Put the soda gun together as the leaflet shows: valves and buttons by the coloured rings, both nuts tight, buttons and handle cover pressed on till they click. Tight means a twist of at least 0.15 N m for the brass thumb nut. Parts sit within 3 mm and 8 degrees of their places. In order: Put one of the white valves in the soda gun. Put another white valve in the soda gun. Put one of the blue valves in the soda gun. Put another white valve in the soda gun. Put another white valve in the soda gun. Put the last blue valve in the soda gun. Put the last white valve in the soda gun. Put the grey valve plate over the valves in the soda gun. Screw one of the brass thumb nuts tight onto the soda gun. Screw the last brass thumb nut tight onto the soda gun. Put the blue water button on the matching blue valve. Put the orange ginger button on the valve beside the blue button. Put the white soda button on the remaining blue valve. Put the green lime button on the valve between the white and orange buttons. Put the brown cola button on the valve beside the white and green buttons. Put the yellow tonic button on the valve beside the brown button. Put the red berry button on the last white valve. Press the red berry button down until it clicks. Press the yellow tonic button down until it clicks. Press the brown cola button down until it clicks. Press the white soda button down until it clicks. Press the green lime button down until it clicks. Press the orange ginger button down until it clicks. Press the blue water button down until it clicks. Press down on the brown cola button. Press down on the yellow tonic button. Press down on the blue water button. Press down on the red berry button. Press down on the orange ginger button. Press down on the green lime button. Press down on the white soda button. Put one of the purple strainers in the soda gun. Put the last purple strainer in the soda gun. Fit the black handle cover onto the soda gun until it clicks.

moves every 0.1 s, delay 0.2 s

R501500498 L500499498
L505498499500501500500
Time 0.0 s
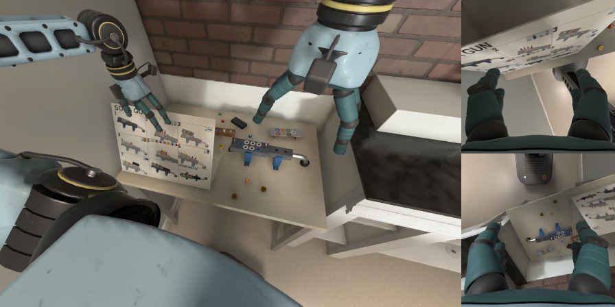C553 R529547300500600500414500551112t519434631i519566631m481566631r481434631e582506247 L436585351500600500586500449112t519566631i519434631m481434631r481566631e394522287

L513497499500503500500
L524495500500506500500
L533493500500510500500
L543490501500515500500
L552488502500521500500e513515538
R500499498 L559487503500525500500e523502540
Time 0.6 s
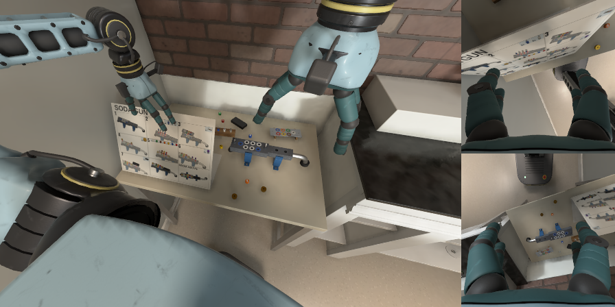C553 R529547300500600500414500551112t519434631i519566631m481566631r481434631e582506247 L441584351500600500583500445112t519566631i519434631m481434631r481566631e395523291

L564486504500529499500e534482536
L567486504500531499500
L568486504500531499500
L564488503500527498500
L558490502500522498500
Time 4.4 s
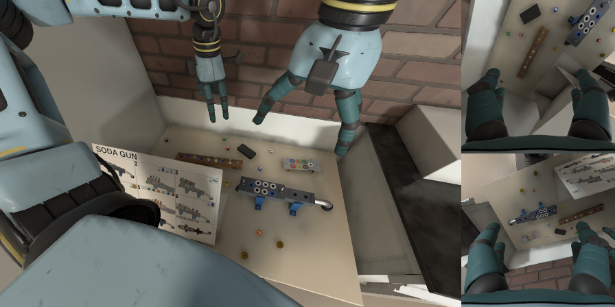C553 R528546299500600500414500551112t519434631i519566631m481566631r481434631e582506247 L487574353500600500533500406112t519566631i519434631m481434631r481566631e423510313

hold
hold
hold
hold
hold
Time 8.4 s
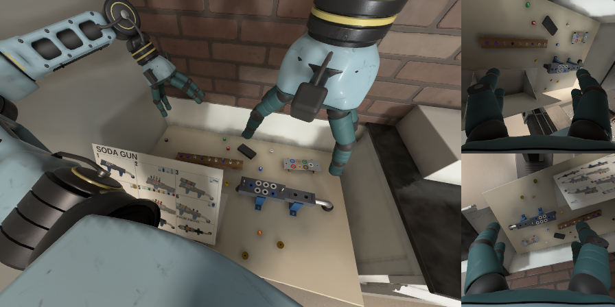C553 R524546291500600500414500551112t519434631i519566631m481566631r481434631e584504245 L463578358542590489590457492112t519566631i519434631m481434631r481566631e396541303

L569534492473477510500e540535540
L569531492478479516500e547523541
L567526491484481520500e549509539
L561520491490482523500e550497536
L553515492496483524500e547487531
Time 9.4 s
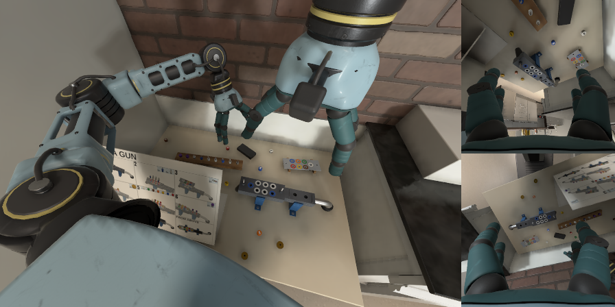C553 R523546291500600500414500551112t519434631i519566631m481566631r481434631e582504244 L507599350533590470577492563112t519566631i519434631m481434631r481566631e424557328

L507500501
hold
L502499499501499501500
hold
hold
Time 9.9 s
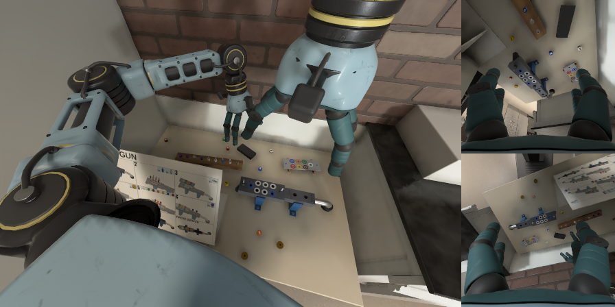C553 R523547291500600500414500551112t519434631i519566631m481566631r481434631e582504244 L512600351520596480570500572112t519566631i519434631m481434631r481566631e431552331

hold
L500509498t500492500i500508500m500508500r500492500
L500520498t500488500i500512500m500512500r500488500
L500535498t500488500i500512500m500512500r500488500
L500548499t500489500i500511500m500511500r500489500
L500561499501500500500t500489500i500511500m500511500r500489500
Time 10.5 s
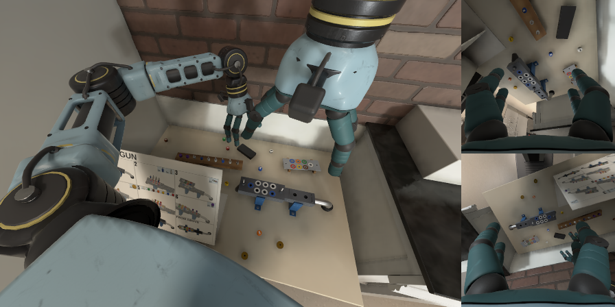C553 R523547291500600500414500551112t519434631i519566631m481566631r481434631e582504244 L513603351520596480569500572098t519557631i519442631m481442631r481558631e432553331

L500570499t500489500i500511500m500511500r500489500
L500569499t500489500i500511500m500511500r500489500
L500564498t500489500i500511500m500511500r500489500
L499551498t500489500i500511500m500511500r500489500
L499539498t500488500i500511500m500511500r500489500
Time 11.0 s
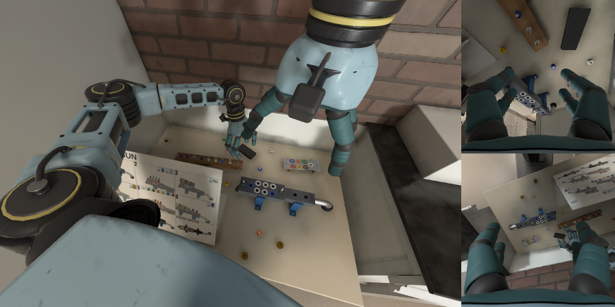C553 R523547291500600500414500551112t519434631i519566631m481566631r481434631e582504244 L513627351520596481570500572066t519540631i519458631m481458631r481542631e433561331

L500524498t500488500i500512500m500512500r500488500
Lt500487500i500512500m500512500r500488500
Lt500494500i500513500m500513500r500487500
Lt500494499i500506499m500506499r500494499
Li500506499m500506499r500494499
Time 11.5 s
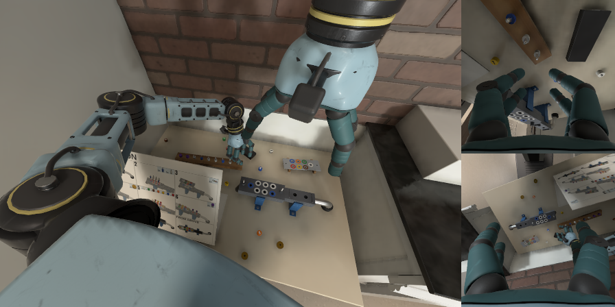C553 R523547291500600500414500551112t519434631i519566631m481566631r481434631e582504244 L513640351520596481569500572032t519522632i519474632m481474632r481526632e435566330

Lt500495499i500506498m500506498r500494498
L500500499t500499500i500503500m500503500r500497500
L498508499t500493497i500512496m500512496r500488496
L497517499t500501500i500499500m500499500r500501500
L497524499i500498501m500498501r500501501e505505500
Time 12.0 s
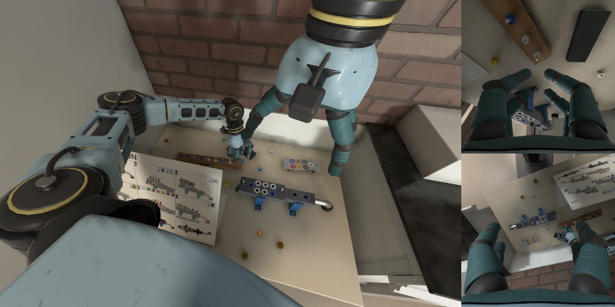C553 R523547291500600500414500551112t519434631i519566631m481566631r481434631e582504244 L513640351520596481569500572018t519517631i519483630m481483630r481517630e435566330

L498526499e507507500
L499523499t500501501
L500520498
L500516498
L500512498
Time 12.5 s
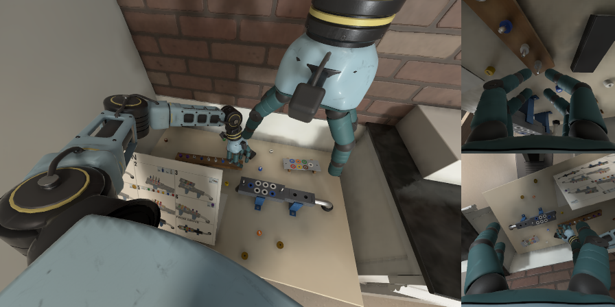C553 R523547291500600500414500551112t519434631i519566631m481566631r481434631e582504244 L512649351520596481570500572019t519518631i519482631m481482631r481517631e436569330

L500508499
hold
hold
hold
hold
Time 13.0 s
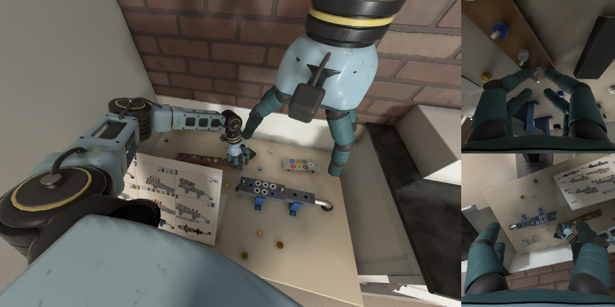C553 R523547291500600500414500551112t519434631i519566631m481566631r481434631e582504244 L512653352520596481569500572019t519517631i519482631m481482631r481517631e437571330

Lt500496500i500505500m500505500r500495500
hold
Lt500495500m500505500r500495500
L500501499500500500500t500495500i500505500m500505500r500495500
Lt500495500i500505500m500505500r500495500
Lt500499500i500505500m500505500r500495500
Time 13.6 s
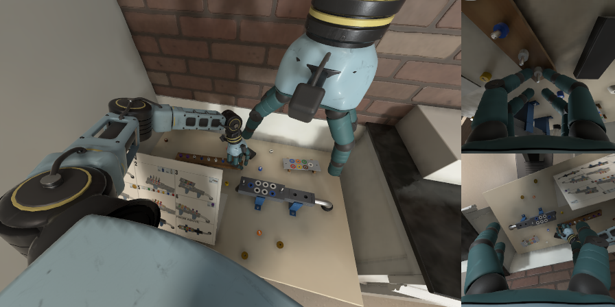C553 R523547291500600500414500551112t519434631i519566631m481566631r481434631e582504244 L512653352520596481569500572013t519514631i519485631m481486631r481513631e438571330

Lt500501500i500500499m500505500r500495500
Li500500499m500505500r500495500
Lt500497499i500504499m500502499r500498499
Lt500494498i500510497m500506496r500494496
Lt500494498i500511497m500507496r500493496
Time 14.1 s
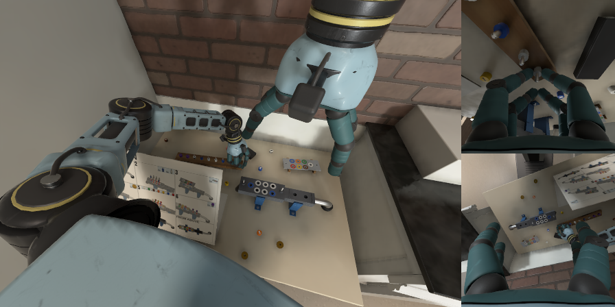C553 R523547291500600500414500551112t519434631i519566631m481566631r481434631e582504244 L512653352520596481569500572011t519512631i519485631m481493631r481507631e438571330

hold
hold
L500494498i500509497
L501486498
L501474497500502500500
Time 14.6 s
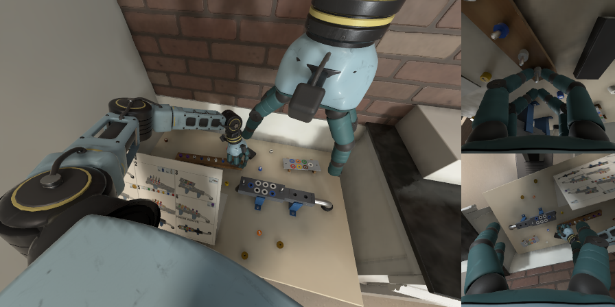C553 R523547291500600500414500551112t519434631i519566631m481566631r481434631e582504244 L512653352520596481569500572008t519511631i519487631m481494630r481506630e438571330

L502464493500505500500t500496499i500506498m500503499r500497499
L505459483500511500500
L510457471500517500500
L514460460500524500500
L516462452500528501500t500495498i500507498m500504498r500496498
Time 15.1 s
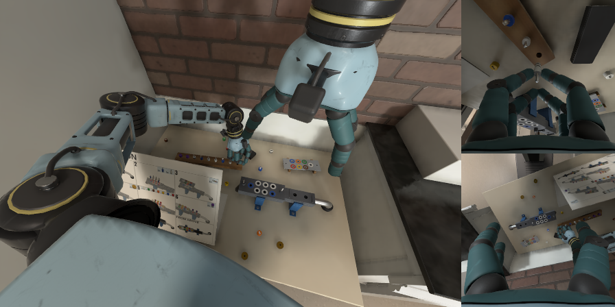C553 R523546291500600500414500551112t519434631i519566631m481566631r481434631e582504244 L512642349519596480574500567008t519511631i519487631m481493630r481506631e435567330

L518466448499532501500m500505498r500495498
L518470445499533501500t500494497i500509497m500506497r500494497
L519475445499532500500t500494498
L518480446499530500500
L517485450499525500500t500495498
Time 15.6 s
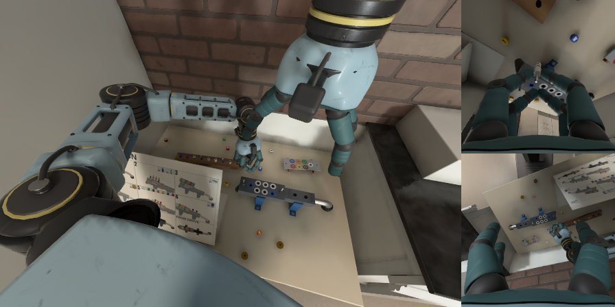C553 R523547291500600500414500551112t519434631i519566631m481566631r481434631e582504244 L518630333511596475592500539008t519511631i519486631m481493630r481506630e438563332

L516489455499520500500i500508497m500505498r500495498
L513493463500515500500t500497499i500506498m500503499r500497499
L510496471500510500500
L506498481e512497501
hold
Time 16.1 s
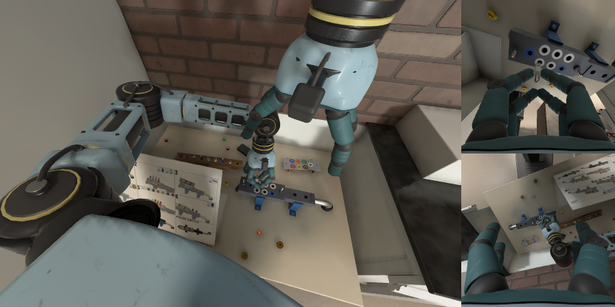C553 R523547291500600500414500551112t519434631i519566631m481566631r481434631e582504244 L524624313501596473600500505008t519511631i519486631m481493630r481506630e447562333

L501499495499501500500
hold
hold
L500500499
hold
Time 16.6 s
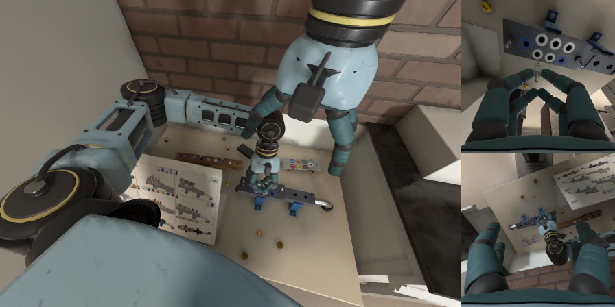C553 R523546291500600500414500551112t519434631i519566631m481566631r481434631e582504244 L525623310500596472600500502009t519511631i519486631m481493630r481506630e450561334

hold
L500500499
hold
L500500499
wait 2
L500508498501500501500
L500516498502500502500
L500523498
L500525498
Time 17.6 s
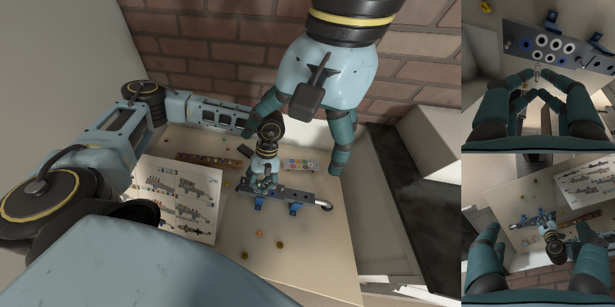C553 R523546291500600500414500551112t519434631i519566631m481566631r481434631e582504244 L525625310500596472600501502009t519511631i519486631m481493630r481506630e450561334

L500524499501500501500
L500521498
L500517499
L500513499
hold
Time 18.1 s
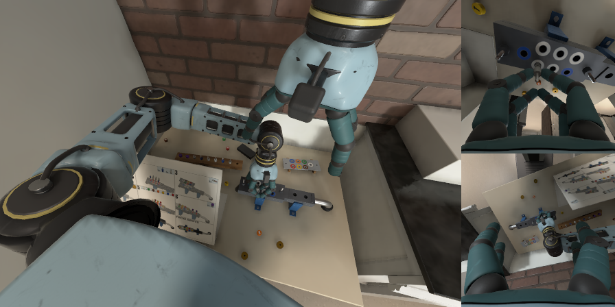C553 R523546291500600500414500551112t519434631i519566631m481566631r481434631e582504244 L525634310498596474600503502009t519511631i519486631m481493630r481506630e452565333

hold
L500501499
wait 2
R495500490 Lt500498499i500503499m500502499r500498499
R490500481 Lt500501500i500501500m500501500r500501500
R486499474 L500500499t500503500i500498500m500498500r500502500
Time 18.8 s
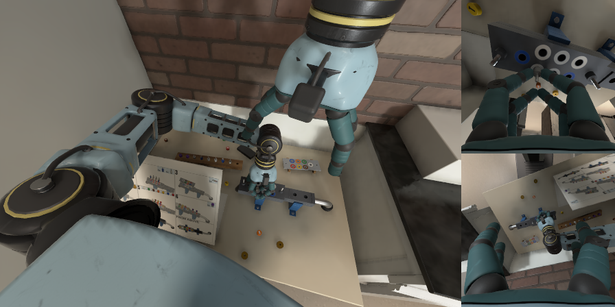C553 R523546291500600500414500551112t519434631i519566631m481566631r481434631e582504244 L525636310498597474600502502008t518511631i519486631m481493630r481506630e452566333

R485499473 Lt500505500i500496500m500495500r500504500
R490500480 Lt500507500i500493500m500491500r500509500
R494500488 L500498499t500507500i500493499m500492500
R498500494 L500491499t500506500m500494500r500507500
L500481499500499500500t500505501i500500499
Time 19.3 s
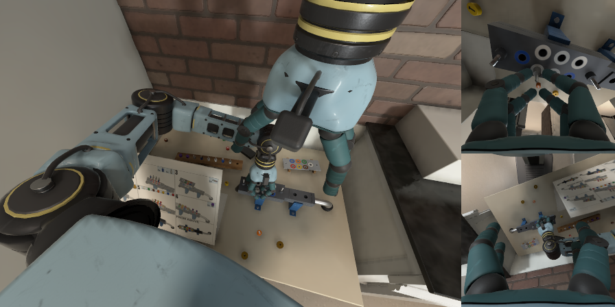C553 R519546284500600500414500551112t519434631i519566631m481566631r481434631e582502242 L525636310498597474600503502013t518514631i519484631m481490630r481509631e453566333

L499469501500497500500t500500501i500503500
L496462506500493500500t500498500
L489466519500486500500t500497500i500503501
L481476534500479499500
L474493546500472499500
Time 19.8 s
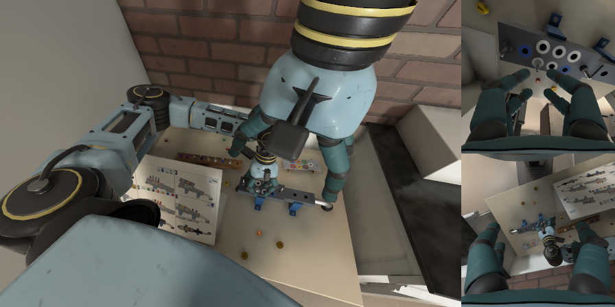C553 R518547282500600500414500551112t519434631i519566631m481566631r481434631e582502242 L525631310499597474600502504024t518520631i519480631m481483631r481517631e451563333

L471508553500466499500
L470520555500463499500
L470526555500462499500
L472528553501464499500
L473528550501467499500
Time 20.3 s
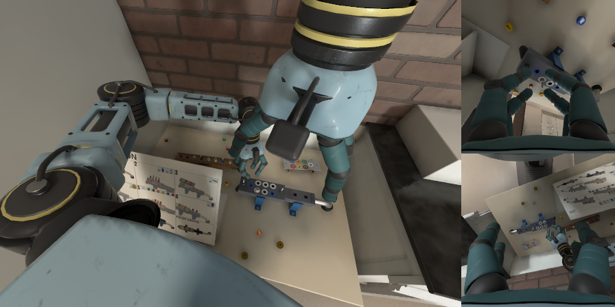C553 R518547282500600500414500551112t519434631i519566631m481566631r481434631e582502242 L517626327510596475592501540019t518518631i519482631m481483631r481517631e437561332

L476526544501473500500
L478523538501478500500
L483518530501484500500
L487514523501489500500
L492508514
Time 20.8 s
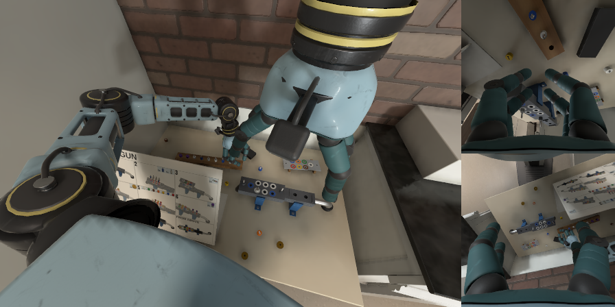C553 R518547282500600500414500551112t519434631i519566631m481566631r481434631e582502242 L507637347520596481567501574019t518518631i519482631m481483631r481517631e428564329

hold
hold
hold
hold
hold
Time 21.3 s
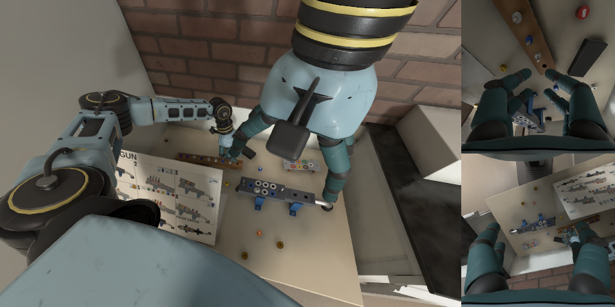C553 R518547282500600500414500551112t519434631i519566631m481566631r481434631e582502242 L504640353522596484560500580019t518518631i519482631m481483631r481517631e427565328

hold
hold
L500498498
Le501497501
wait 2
L501499499
hold
L501501499
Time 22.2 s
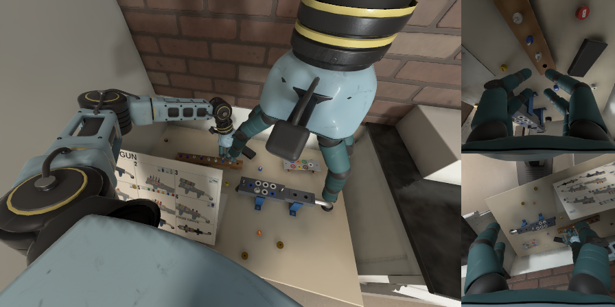C553 R518547282500600500414500551112t519434631i519566631m481566631r481434631e582502242 L504640353522596484560500580019t518518631i519482631m481483631r481517631e427564328

L501508499
L501517498500500499500
L501523498
L500526498
L500524499
L500521498
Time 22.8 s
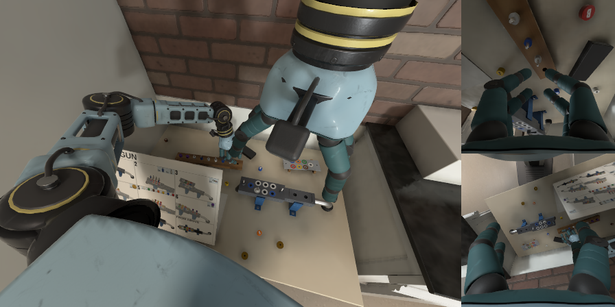C553 R518547282500600500414500551112t519434631i519566631m481566631r481434631e582502242 L504645353522596484560500580019t518518631i519482631m481483631r481517631e428566328

L500516499
L501512498
hold
hold
L500501499
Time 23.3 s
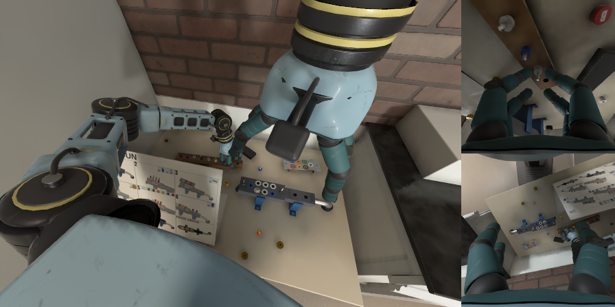C553 R518547282500600500414500551112t519434631i519566631m481566631r481434631e582502242 L504653353522596484560500580019t518518631i519482631m481483631r481517631e430569328

hold
hold
Lt500495500i500505500m500504501r500496501
L500501499500500500500
Lt500495500m500504500r500496500
Lt500494500i500506500m500505500r500494500
